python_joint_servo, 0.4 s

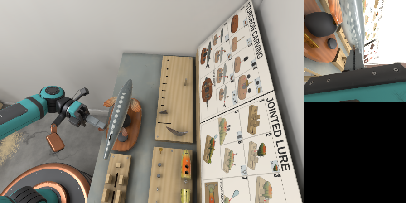R joints -2 -13 130 -85 82 -156, 505 -204 989, 12 -98 -14, 5 -13 99, 3. Base. Camera 390 -524 1645, 40 30 -87, 56 -83 -3
arm.servo_j([-0.037, -0.234, 2.275, -1.487, 1.433, -2.720])
arm.gripper.move(0.003)
base.move(0.000, 0.000, 0.000)

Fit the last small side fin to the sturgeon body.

arm.servo_j([-0.013, -0.229, 2.271, -1.499, 1.411, -2.720])
arm.gripper.move(0.000)
